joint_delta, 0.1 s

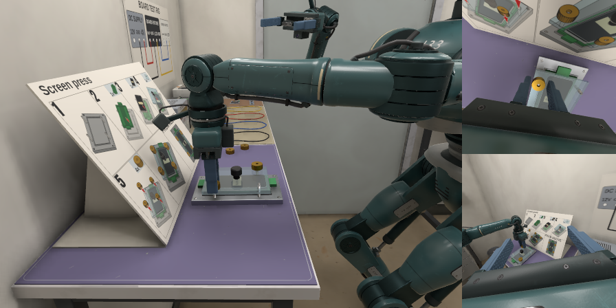R joints 57 34 -17 136 -126 75 22, 438 -96 343, 76 65 -7, 65 -75 13, 110. L joints 92 30 -89 55 -89 93 26, 608 253 48, 0 -1 -100, 1 -100 1, 33. Torso joints 278. Base. Camera 543 748 304, 5 -93 -37, -100 -4 -4

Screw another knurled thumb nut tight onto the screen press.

L499497501495499504793500 B500500500
